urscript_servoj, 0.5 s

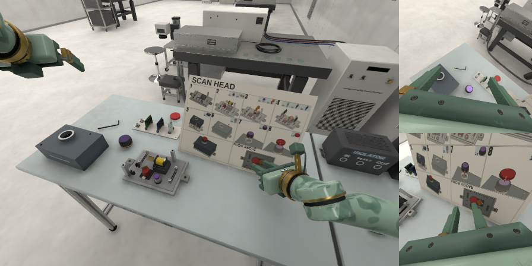R joints 53 58 -78 134 26 -70 -92, 462 -165 95, 77 28 -58, 35 -94 1, 29. L joints 78 66 -44 117 90 -116 -86, 537 404 355, 72 27 -64, 34 -94 -1, 110. Torso joints 350. Base. Camera 144 5 531, 72 5 -69, 7 -100 0
servoj([0.9268, 1.0189, -1.3588, 2.3399, 0.4536, -1.2163, -1.6034]) # right
rq_move(188) # right
servoj([1.3698, 1.1573, -0.7731, 2.0344, 1.5701, -2.0321, -1.5070]) # left
rq_move(0) # left
set_torso([0.350])
set_base([0.000, 0.000, 0.0000])

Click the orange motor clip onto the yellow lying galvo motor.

servoj([1.1513, 1.2443, -1.3853, 2.3202, 1.0245, -1.0769, -2.0352]) # right
rq_move(83) # right
servoj([1.3689, 1.1577, -0.7728, 2.0336, 1.5693, -2.0306, -1.5084]) # left
set_base([0.000, 0.000, -0.0002])
